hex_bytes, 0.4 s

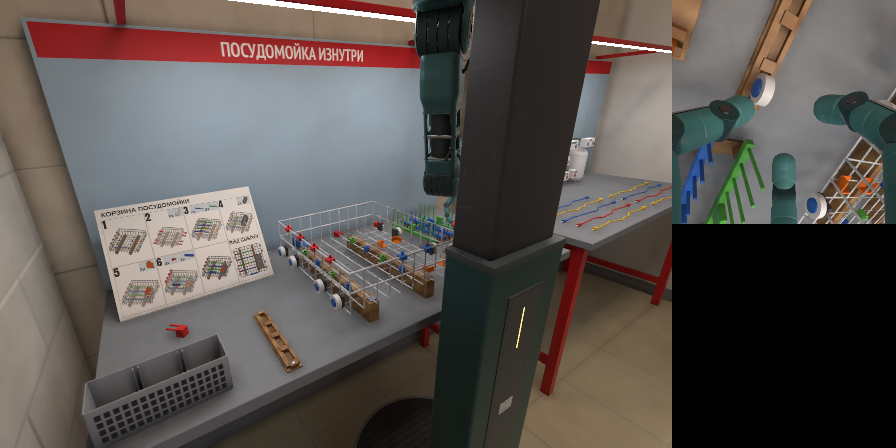R 412 383 1043, -23 93 -29, -83 -34 -44, 48, tips 0 -32 152, 28 16 152, -28 16 153. Base. Camera 505, -1 34 94, 100 4 0

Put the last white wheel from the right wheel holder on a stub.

800800800800800800ADE8008008008008008008008008008838007FF
